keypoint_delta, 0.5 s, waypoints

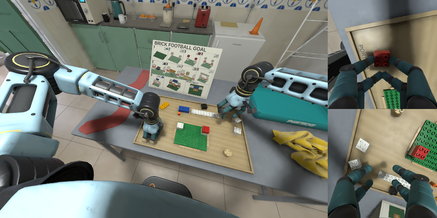R 315 442 314, -1 100 -4, -99 -2 -16, 43, tips 19 -30 131, 19 30 131, -19 29 131, -19 -30 131. L -48 506 234, 0 100 -1, 41 0 91, 25, tips 19 19 130, 19 -22 131, -19 -5 126, -19 5 126. Base. Camera 546, 0 79 61, 100 0 0

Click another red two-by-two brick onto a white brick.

R582535525500500530503501491t500499500i500501500m500500500r500500500 L619469537488500484508499508t500477489i500537480m500519488r500481488 B500500500
